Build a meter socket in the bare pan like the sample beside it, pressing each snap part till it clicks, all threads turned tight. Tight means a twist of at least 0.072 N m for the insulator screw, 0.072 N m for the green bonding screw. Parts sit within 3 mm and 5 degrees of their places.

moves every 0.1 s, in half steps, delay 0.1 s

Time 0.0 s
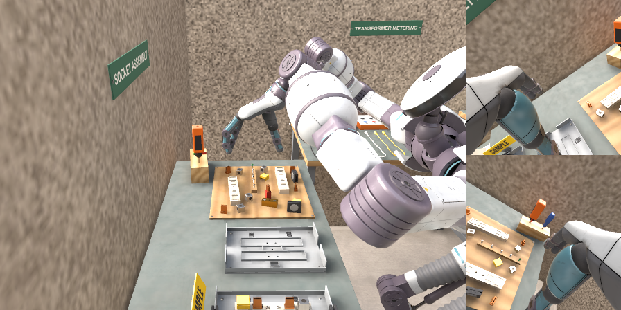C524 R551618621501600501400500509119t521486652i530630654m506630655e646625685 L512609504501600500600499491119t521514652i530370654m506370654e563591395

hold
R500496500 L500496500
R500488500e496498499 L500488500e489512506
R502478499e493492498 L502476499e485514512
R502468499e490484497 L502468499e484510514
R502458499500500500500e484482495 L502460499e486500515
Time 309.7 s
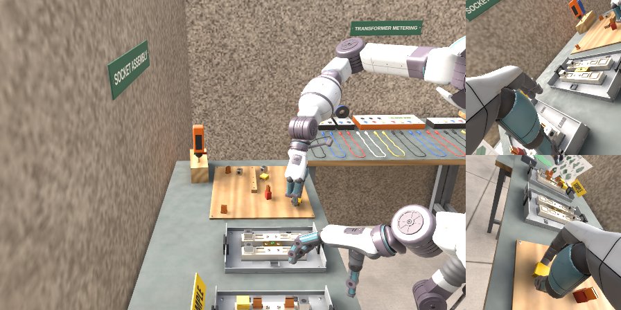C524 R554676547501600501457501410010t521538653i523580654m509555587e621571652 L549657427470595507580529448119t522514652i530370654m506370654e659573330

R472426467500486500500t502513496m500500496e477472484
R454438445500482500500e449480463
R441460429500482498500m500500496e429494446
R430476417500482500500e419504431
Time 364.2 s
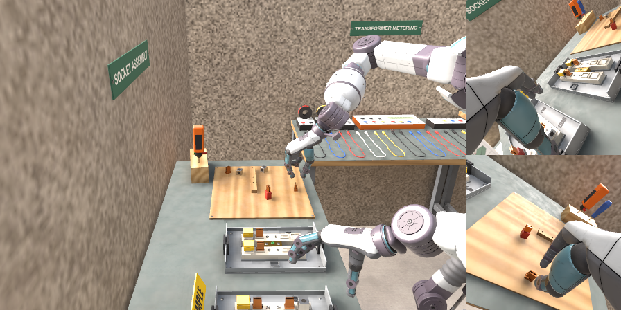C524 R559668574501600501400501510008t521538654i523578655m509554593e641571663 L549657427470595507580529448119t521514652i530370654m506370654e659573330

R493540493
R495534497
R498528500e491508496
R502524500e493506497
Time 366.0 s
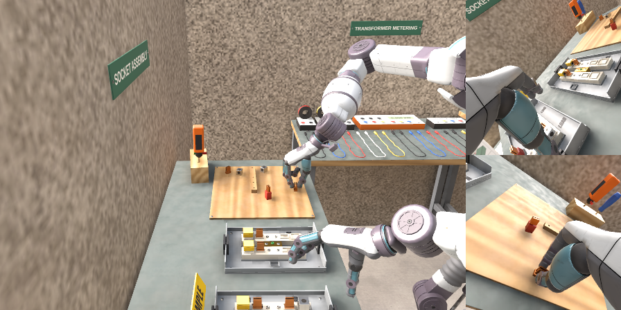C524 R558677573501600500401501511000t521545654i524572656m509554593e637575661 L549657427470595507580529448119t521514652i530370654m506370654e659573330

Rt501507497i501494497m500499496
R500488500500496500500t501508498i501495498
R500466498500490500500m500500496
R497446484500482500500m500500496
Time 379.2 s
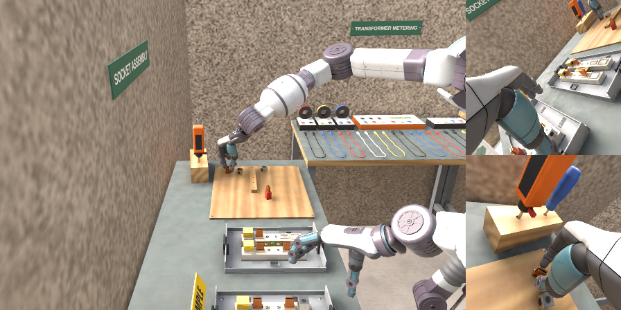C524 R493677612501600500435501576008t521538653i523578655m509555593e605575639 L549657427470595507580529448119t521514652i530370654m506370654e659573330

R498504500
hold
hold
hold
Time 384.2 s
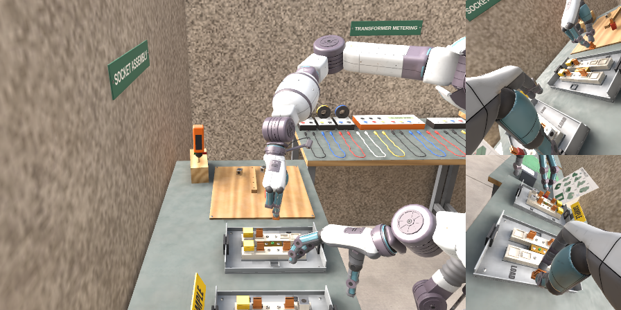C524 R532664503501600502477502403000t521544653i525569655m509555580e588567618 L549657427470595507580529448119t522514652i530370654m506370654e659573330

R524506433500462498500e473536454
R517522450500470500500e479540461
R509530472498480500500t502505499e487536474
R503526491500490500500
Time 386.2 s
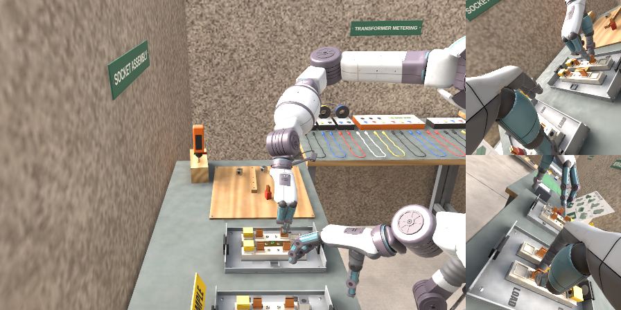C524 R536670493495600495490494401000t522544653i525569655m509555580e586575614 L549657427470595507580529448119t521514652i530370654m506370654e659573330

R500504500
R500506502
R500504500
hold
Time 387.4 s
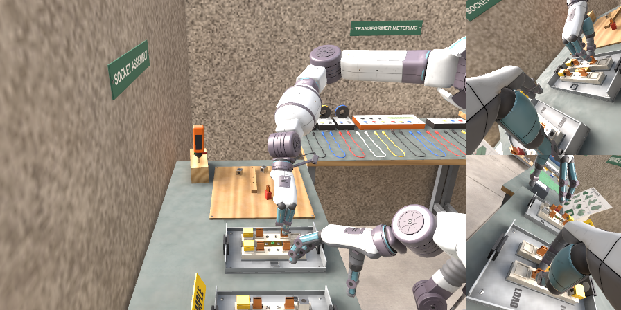C524 R536671493495600494485494401000t521546652i525568654m509556581e586573613 L549657427469595507580529448119t522514652i530370654m506370654e659573330

R500520502e499512496
R500528500m500500499
R500532502
R498536502t505533486
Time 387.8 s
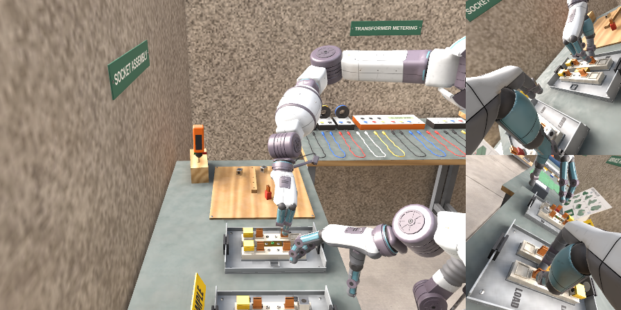C524 R536671492495600494485493401000t521546652i525568654m509556579e586574613 L549657427469595507580529448119t522514652i530370654m506370654e659573330

hold
hold
hold
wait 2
R498524500
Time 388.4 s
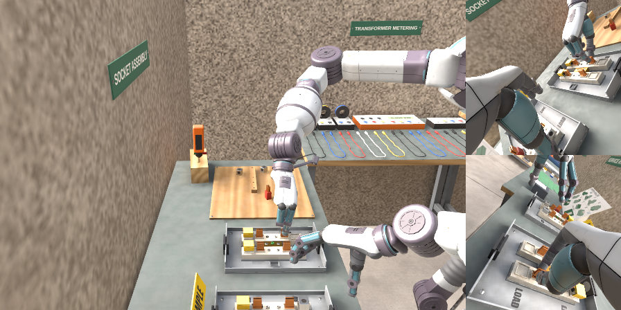C524 R536671493494600494485493401000t521546652i525568654m509556579e586574613 L550657427469595507580529448119t521514652i530370654m506370654e659573330

R498514500
R498506500
R498500502
hold
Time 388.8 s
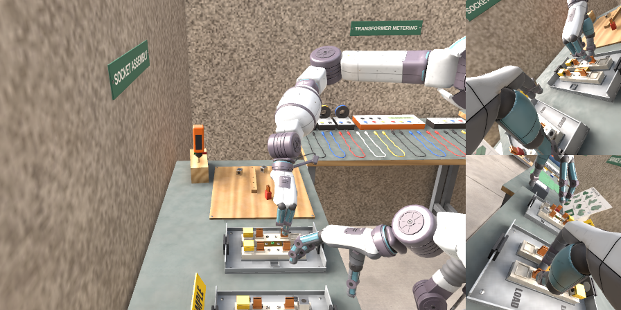C524 R536671493495600495485494401000t521546652i525568654m509556579e586574614 L549657427470595507580529448119t521514652i530370654m506370654e659573330

hold
hold
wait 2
R500500500t502517494i503482493
R500498500t499500500i500499500
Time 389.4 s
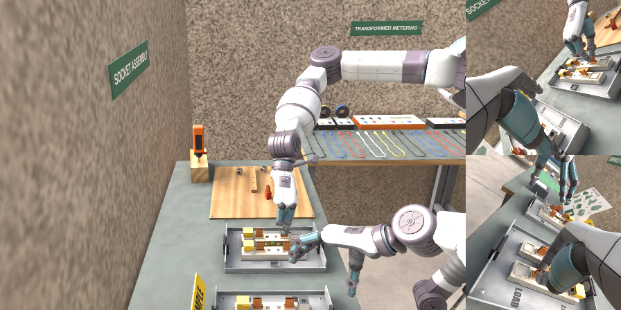C524 R536671493495600495485494401000t521546652i525568654m509556579e586574614 L549656427469595507580529448119t521514652i530370654m506370654e659572330

R498494500t500499500i500501500
R498490500
R498482500t500500499i500500499
R502474500t500499499i500500499e500478502
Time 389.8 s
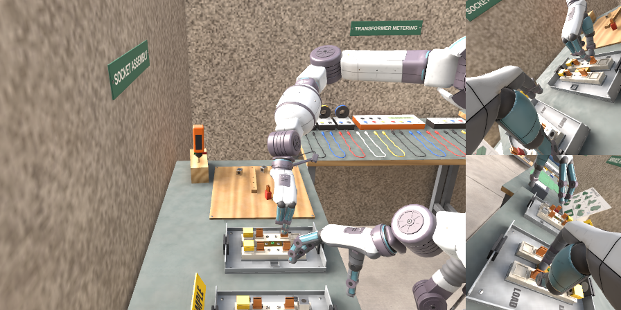C524 R535669493495600495485494401000t521544652i524570655m509556579e586573614 L549657427469595507580529448119t521514652i530370654m506370654e659572330

R501456504502498500500t500495500i499505500m500500501e501470506
R500442512502494500500t500492501i499510501m500501504e509472517
R499452549502486500500t500489501i498513501m500498508e526498542
R494472589500480500500m500498510e542520562
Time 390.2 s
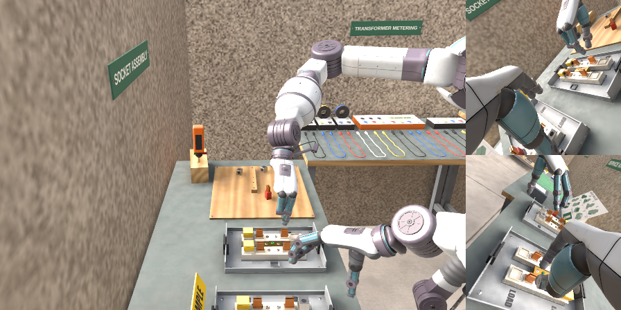C524 R535659496495600496490495401010t521537653i523579655m509556583e588568618 L549657426469595507580529448119t521514652i530370654m506370654e659572330

R492496615502476498500e549536568
R491500621502474498500m500501504e548534562
R491502619502474498500m500500503e546528555
R493504619502474498500m500500503e543522547
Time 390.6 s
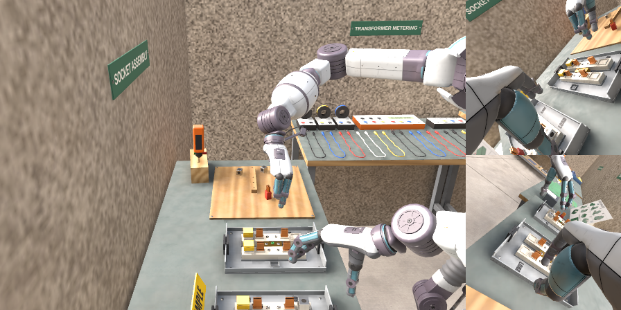C524 R534658516495600495504495400017t521532653i523584655m509555590e595573628 L549657427470595507580529448119t521514652i530370654m506370654e659573330

R493502617504474497500e538516540
R495504619504474497500e533512535
R493504619504474497500e528510530
R491502621504474499500e527504526
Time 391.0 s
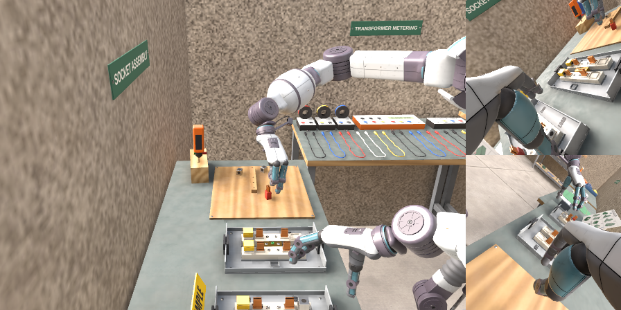C524 R533658542497600496524496403017t521532653i523584655m509554593e605577639 L549657427470595507580529448119t521514652i530370654m506370654e659573330

R491502619504472499500e522502520
R493502619504472497500e517500515
R493504619504474497500e515500514
R491502619504474497500e512496510
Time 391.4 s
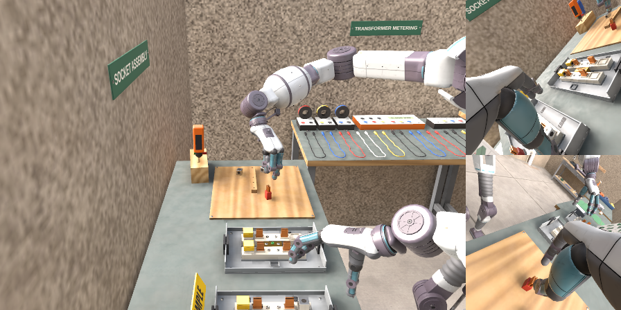C524 R531658566498600496541497409017t521532653i523584655m509554593e610577643 L549657427470595507580529448119t521514652i530370654m506370654e659573330

R491504619504474499500e507496507
R493504619504474499500e505498505
R493502619506474499500e502498502
R493504619506474497500e498498498
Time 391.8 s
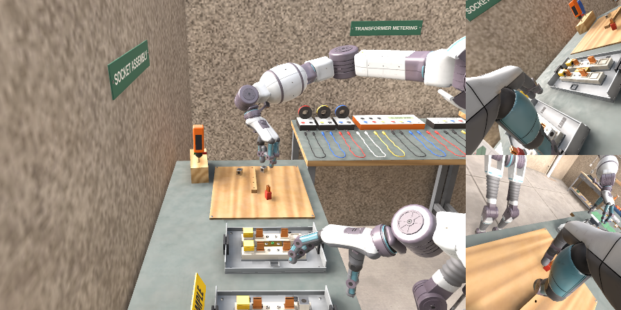C524 R530658586498600496555498417017t521532653i523584655m509554593e612577644 L549657427470595507580529448119t521514652i530370654m506370654e659573330

R493510617504474497500e493500493
R494522611504474497500e492506491
R495538582504478499500e485512486
R497556551506482499500
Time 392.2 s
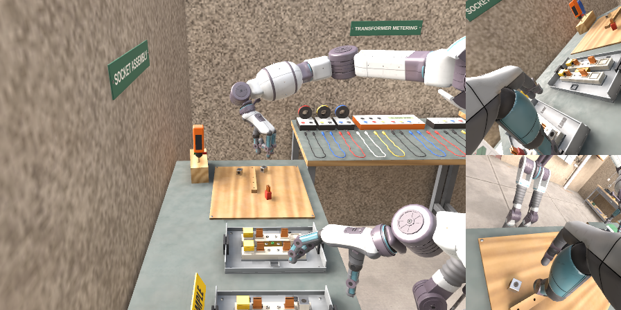C524 R529661610500600497570498428017t521532653i523584655m509554593e610578643 L549657427470595507580529448119t522514652i530370654m506370654e659573330

R498550525504488499500
R498526511
R501512504502498500500
hold
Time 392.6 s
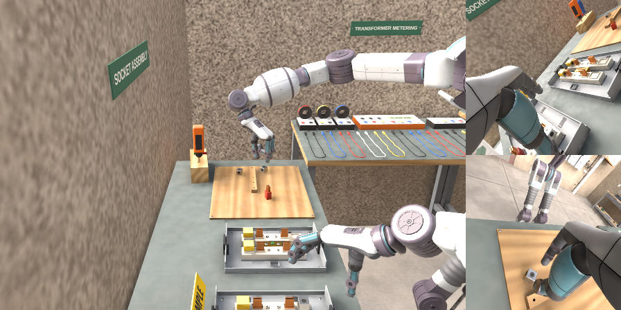C524 R528668613500600498574499432017t521532653i523584655m509554593e609581641 L549657427470595507580529448119t521514652i530370654m506370654e659573330

hold
hold
hold
R506518501502498500500
R512532500502496500500
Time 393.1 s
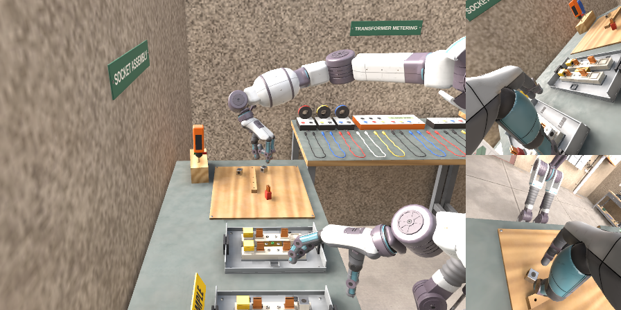C524 R529669614500600499574499433017t521532653i523584655m509554593e608581641 L549657427470595507580529448119t521514652i530370654m506370654e659573330

R512542500
R504534501
R500530500
R500524500e493504493
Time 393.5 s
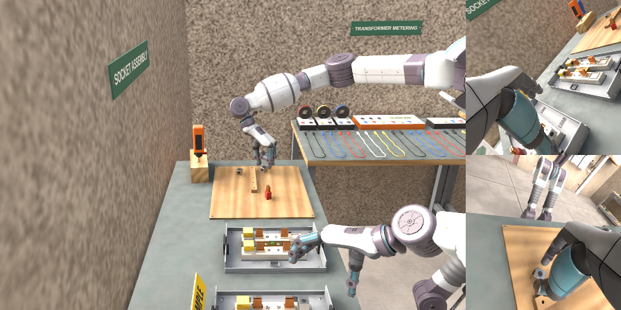C524 R531676614501600500575499434017t521532653i523584655m509554593e608585640 L549657427470595507580529448119t522514652i530370654m506370654e659573330

R500514500e493500495
R500506500
hold
hold
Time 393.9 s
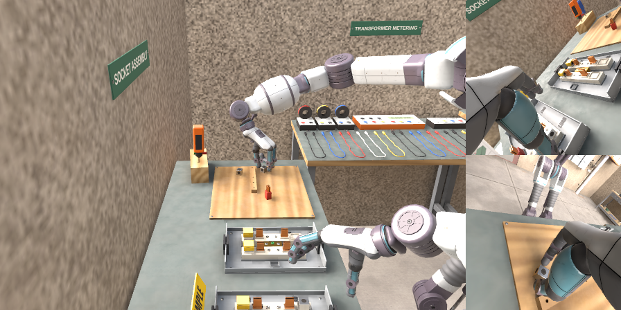C524 R531678614500600500575500434017t521532653i523584655m509554593e608585640 L549657427470595507580529448119t521514652i530370654m506370654e659573330

hold
Rt501503500i501495500
Rt501504500i501494500
Ri501494500
Rt500503500i501494500
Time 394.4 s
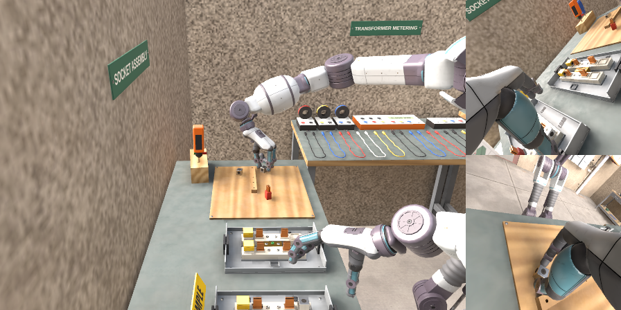C524 R530678614500600500575500434011t522535653i524579655m509554593e608585640 L549657427470595507580529448119t521514652i530370654m506370654e659573330

Rt500503500i501494500
Rt500503500i501494500
Rt500501500i500497499
Rt500504499i500495498m500500498
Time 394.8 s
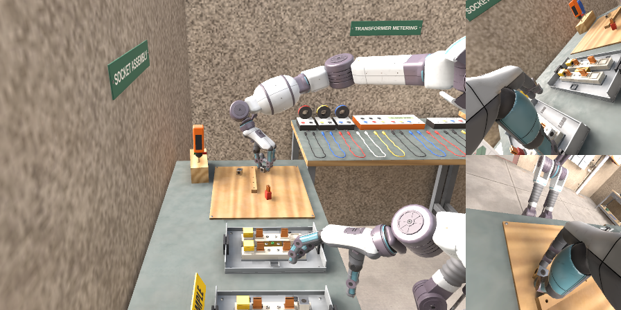C524 R530678614500600500575500434008t522536653i524575656m509554593e608585640 L549657427470595507580529448119t522514652i530370654m506370654e659573330

Rt501506498i501493497m500499496
Ri501494498
R500490500t501508498i501493498m500500496
R500468498502502500500m500500496
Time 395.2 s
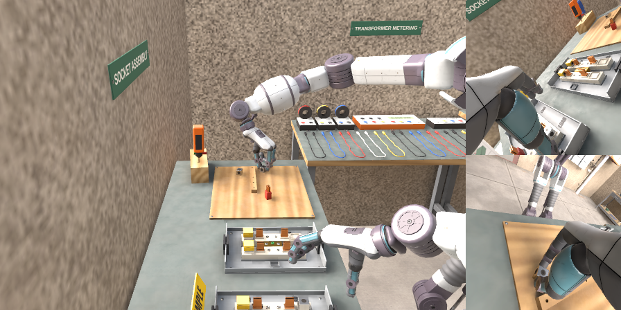C524 R530678614500600500575500434007t522536653i524574655m509554589e608585640 L549657427470595507580529448119t521514652i530370654m506370654e659573330

R501444486502506500500m500500496
R504428465500512500500
R507432440500516500500m500500496e515468518
R509446415500518500500e508472511
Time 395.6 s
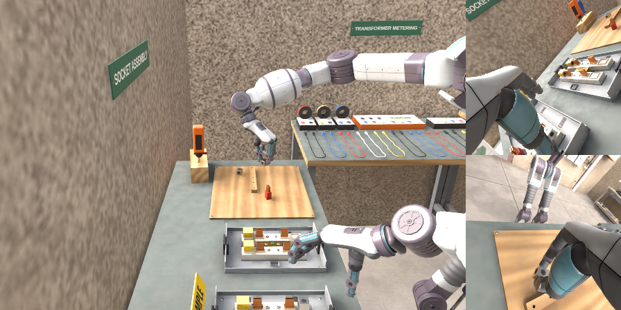C524 R531667609500600501571500430007t522537653i524574655m509554585e610581642 L549657427470595507580529448119t521514652i530370654m506370654e659573330

R510468397500518498500e503484504
R511488390498518498500m500501497e498498498
R510498388498518500500e493502495
R510500388498520500500e492502491
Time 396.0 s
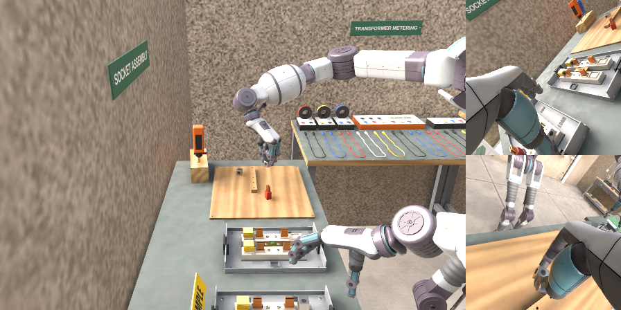C524 R533661589501600501562501422008t522537653i524574655m509555581e611577643 L549657427470595507580529448119t521514652i530370654m506370654e659573330

R512502388498520500500m500501498e488504488
R512500386498518500500e485504486
R512502386498518500500e481504483
R510502386498518500500e478504480
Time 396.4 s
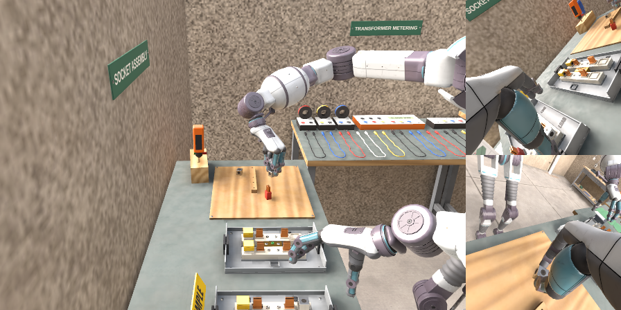C524 R535661567501600502551501414008t522537653i524574655m509556579e608577641 L549657427470595507580529448119t522514652i530370654m506370654e659573330

R510500386498518500500e478502478
R512502386496518501500e475504474
R512502386498518500500e472504470
R510502386498518500500e470500467
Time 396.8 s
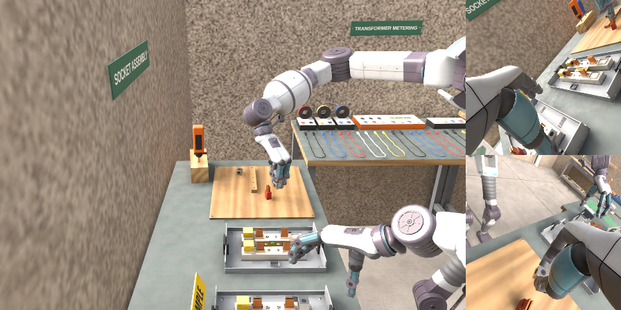C524 R537661542501600501539501408008t522537653i524574655m509556578e602577635 L549657427470595507580529448119t521514652i530370654m506370654e659573330

R510502386498518500500e467500463
R512502388498518500500e467498461
R510500386498518502500e466496455
R512502386498518502500e463494452
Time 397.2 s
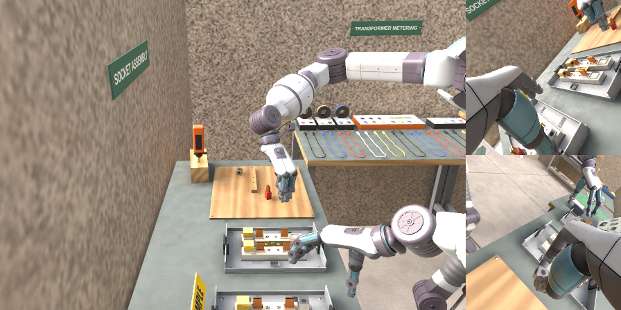C524 R539661523501600502529501404008t522537653i524574655m509556578e596577629 L549657427470595507580529448119t521514652i530370654m506370654e659573330

R510502386498518502500e462490446
R512504386498518500500e459490442
R510500386498520500500e460486436
R512502386500518500500e459484432
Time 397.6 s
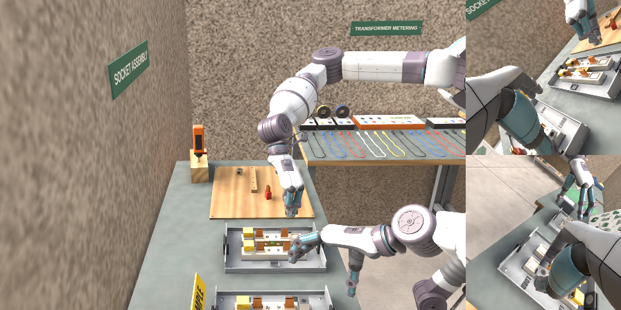C524 R542661497501600501514501401008t522537653i524574655m509556578e586574615 L549657427470595507580529448119t522514652i530370654m506370654e659573330

R511508392498518502500e461484430
R511524403498516502500e465492431
R508540430498514502500
R501542461498510502500
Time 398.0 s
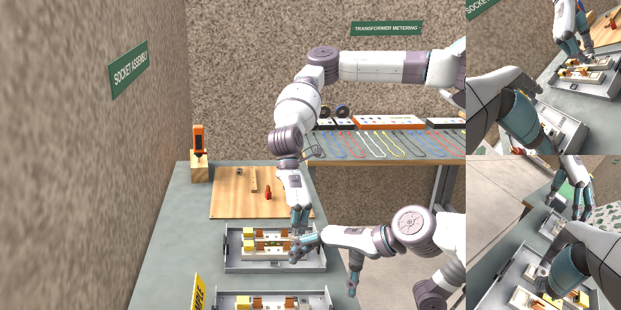C524 R544665478501600501503501400008t522537653i524574655m509556578e579572601 L549657427470595507580529448119t521514652i530370654m506370654e659573330

R500540488
R500526500500502500500
R500512500
hold
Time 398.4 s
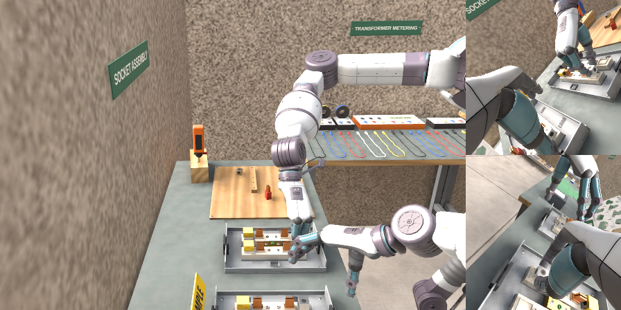C524 R544670477501600501501501400008t522537653i524574655m509556578e579575599 L549657427470595507580529448119t522514652i530370654m506370654e659573330

hold
R498500500
hold
hold
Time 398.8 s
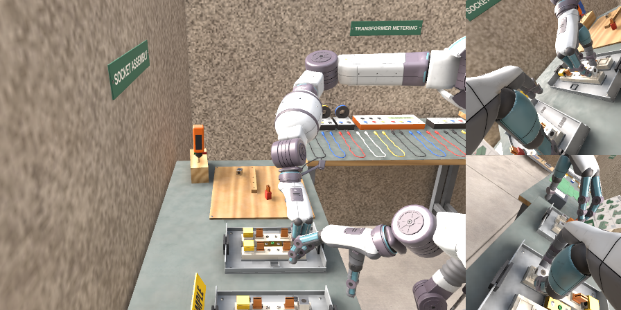C524 R544671476501600501501501400008t522537653i524574655m509556578e578575599 L549657427470595507580529448119t521514652i530370654m506370654e659573330

hold
R502502500498504502500
R504506497496508503500
R504506499
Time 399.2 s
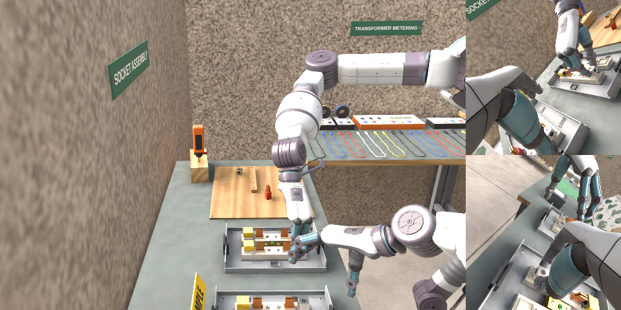C524 R544671476500600500498500400008t522537653i524574655m509556578e579575599 L549657427470595507580529448119t521514652i530370654m506370654e659573330

R502506500
R500506500
R500508498
R500506498
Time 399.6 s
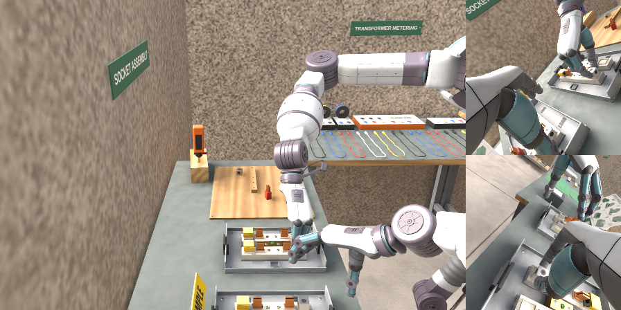C524 R544673476500600500497500400008t522537653i524575655m509556578e579576599 L549657427470595507580529448119t522514652i530370654m506370654e659573330

R500504500
hold
hold
R500502500
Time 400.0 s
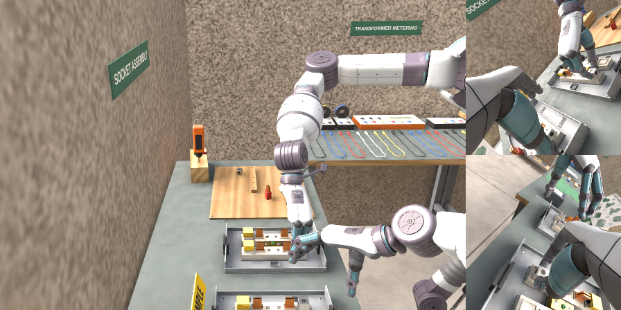C524 R544673476500600500497500400008t522537653i524575655m509556578e579576599 L549657427470595507580529448119t521514652i530370654m506370654e659573330

Rt501511498i502490498m500500501
R500504500498500500500t502522494i504479493m500499503
R500504502496502501500t504534488i506468486e501498506
R500506502t504536485i506465483m500500501e501498504
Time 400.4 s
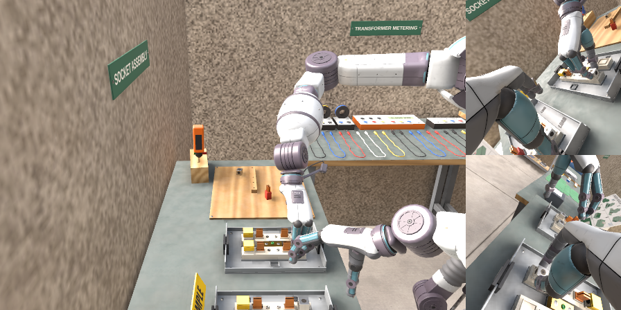C524 R544673476499600499497499400006t521538653i525574655m509555581e579576600 L549657427470595507580529448119t521514652i530370654m506370654e659573330

R500508500t504536486i506464483m500501499e500502500
R500512500m500501498
R500516500t505535486
R500522500
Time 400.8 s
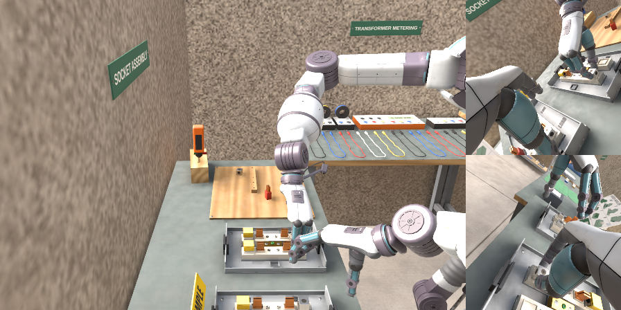C524 R544673476499600498496498400006t521539653i524574655m509556579e579576600 L549657427469595507580529448119t521514652i530370654m506370654e659573330

R500528500
R500532500
R500536500
R500538500
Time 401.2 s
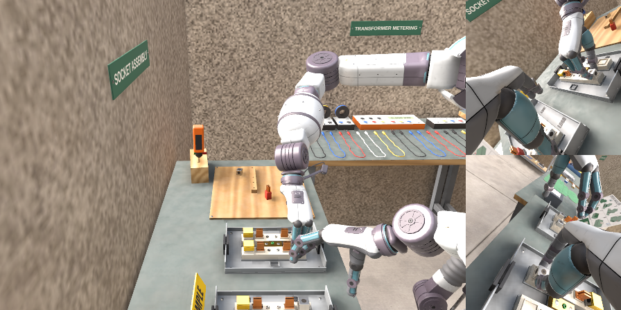C524 R544674476499600498496497400006t521539652i524574655m509556579e579577600 L550657427469595507580529448119t522514652i530370654m506370654e659573330

hold
hold
R500524502
R500514502
R500506500
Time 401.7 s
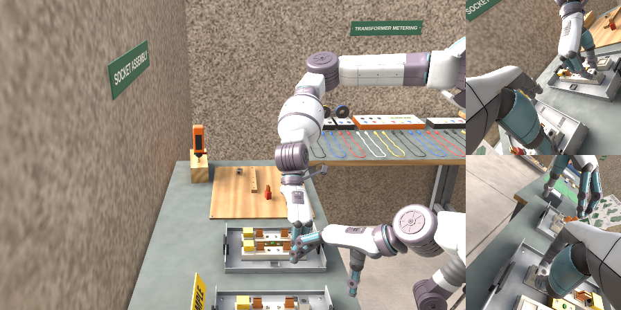C524 R544674476499600498496498400006t521538653i524573655m509556579e579577600 L550657427470595507580529448119t522514652i530370654m506370654e659573330

R500500500e500492498
R500500500
hold
hold
